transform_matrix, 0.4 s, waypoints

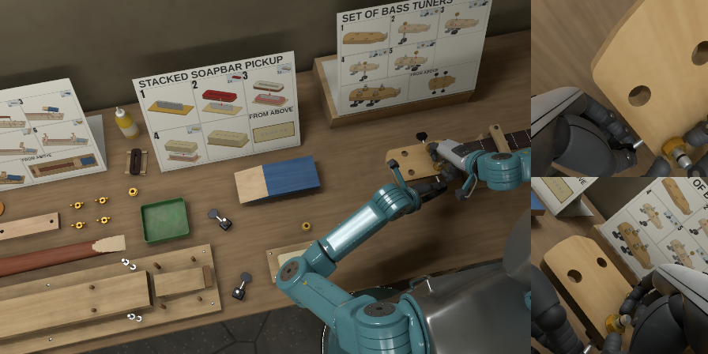R 420 -83 153, 2 0 -100, 97 24 2, 14, tips 17 26 106, 17 67 108, 6 43 70. L 372 -78 133, 18 -98 -10, 3 -9 100, 0, tips 15 -39 124, 24 -54 126, 6 -54 125. Base. Camera 56 448 1273, 36 -7 -93, -20 -98 0
right matrix: -0.239 0.971 0.018 0.420 0.971 0.239 0.004 -0.083 0.000 0.018 -1.000 0.153; gripper: 0.014; thumb: 0.017 0.026 0.106; index: 0.017 0.067 0.108; middle: 0.006 0.043 0.070
left matrix: 0.983 0.028 0.180 0.372 0.182 -0.093 -0.979 -0.078 -0.011 0.995 -0.096 0.133; gripper: 0.000; thumb: 0.015 -0.039 0.124; index: 0.024 -0.054 0.126; middle: 0.006 -0.054 0.125
base: 0.000 0.000 0.000

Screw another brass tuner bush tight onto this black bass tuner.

right matrix: -0.846 0.533 0.009 0.422 0.533 0.846 0.018 -0.080 0.003 0.020 -1.000 0.152; gripper: 0.015; index: 0.017 0.068 0.108; middle: 0.006 0.044 0.073
left matrix: 0.983 0.028 0.180 0.372 0.182 -0.092 -0.979 -0.077 -0.011 0.995 -0.096 0.132; thumb: 0.016 -0.053 0.119; index: 0.022 -0.045 0.122; middle: 0.006 -0.049 0.123
